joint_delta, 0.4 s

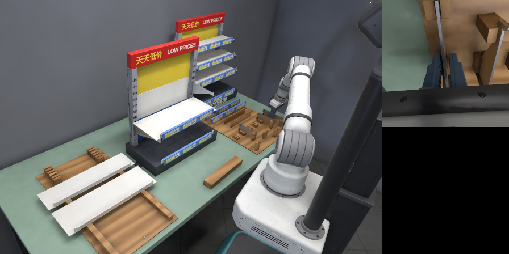R joints 73 65 66 12 46 -69, 302 -659 37, 17 -3 -99, 21 98 1, 11. Torso joints 450. Base. Camera -20 883 937, 40 -72 -57, -84 -53 8

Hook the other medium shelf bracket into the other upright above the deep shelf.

R500497502500501500489 B500500500
